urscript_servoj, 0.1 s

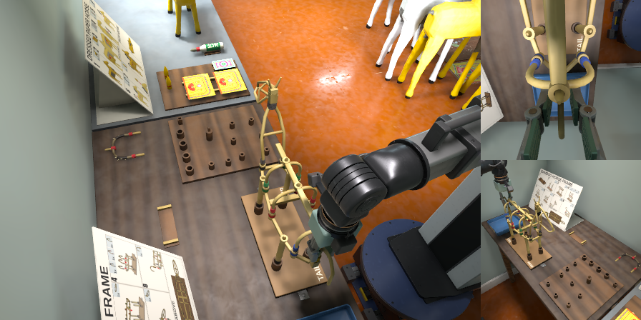R joints -9 91 64 64 0 -91 99, 632 88 228, 0 0 -100, -100 0 0, 23. Torso joints 694. Base. Camera 884 317 884, -20 -59 -79, -96 29 3
servoj([-0.1489, 1.5943, 0.064, 0.064, 0.0035, -1.5908, 1.7221])
rq_move(194)
set_torso([0.694])
set_base([0.000, 0.000, 0.0000])

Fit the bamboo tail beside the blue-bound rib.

servoj([-0.1489, 1.6164, 0.064, 0.064, 0.0035, -1.6128, 1.7222])
